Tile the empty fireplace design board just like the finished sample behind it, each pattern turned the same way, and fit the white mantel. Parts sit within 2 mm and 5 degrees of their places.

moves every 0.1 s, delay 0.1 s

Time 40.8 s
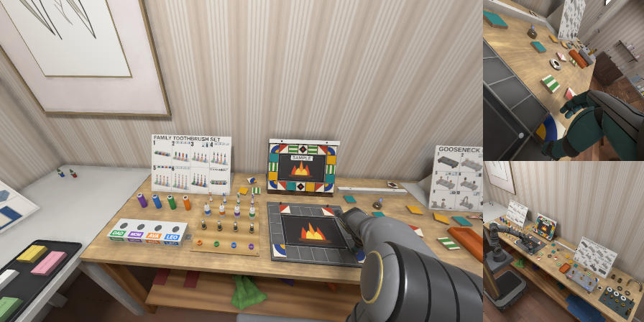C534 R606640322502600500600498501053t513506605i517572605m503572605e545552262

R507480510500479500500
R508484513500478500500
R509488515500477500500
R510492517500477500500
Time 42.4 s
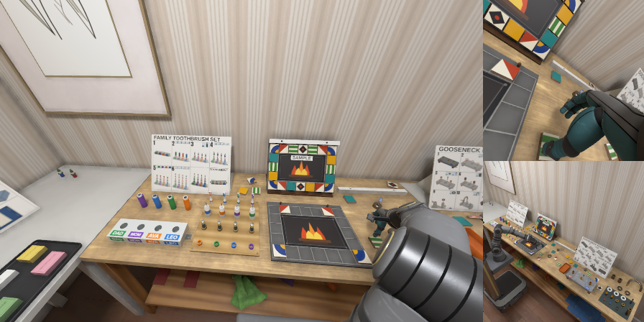C534 R623633340500600501548499588053t513506605i517572605m503572605e555555271

R517506491500477500500
R514509491500477499500
R511514493501479499500
R507517495501483500500
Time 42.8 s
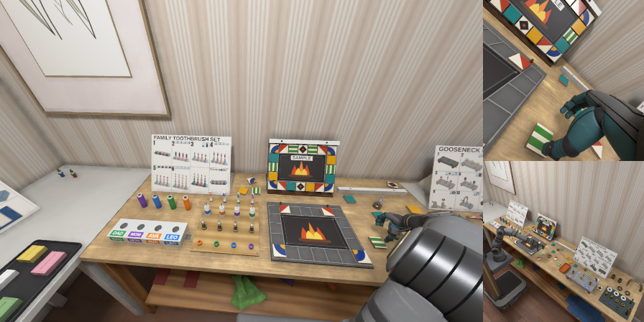C534 R629636336501600501519499598053t513506605i517572605m503572605e565558273

R505520497500489500500
R503518499500493500500
R501512500
R500505500500499500500
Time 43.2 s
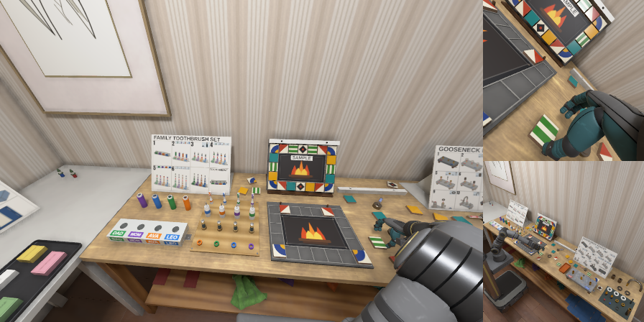C534 R630641335500600502509498600053t513506605i517572605m503572605e569561274

hold
hold
hold
R500505500
R499511501
